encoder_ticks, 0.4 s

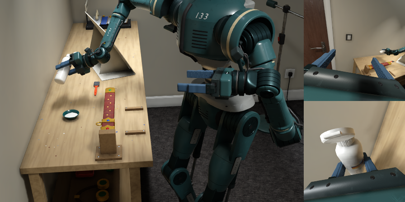R joints 48 89 -95 107 -25 -54 13, 428 -571 158, 78 -51 -35, -51 -21 -83, 48. L joints -2 33 47 130 -72 77 -38, 366 309 436, 67 -74 -7, -74 -66 -13, 110. Torso joints 470. Base. Camera 942 1068 890, -46 -75 -48, -85 53 -2
2592,3060,965,3265,1768,1437,2198,48,2020,2422,2587,3527,1225,2927,1617,110,470,0,0,2048

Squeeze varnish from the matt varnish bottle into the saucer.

2580,3067,966,3229,1825,1411,2011,46,2020,2422,2587,3527,1225,2927,1616,110,470,0,0,2048
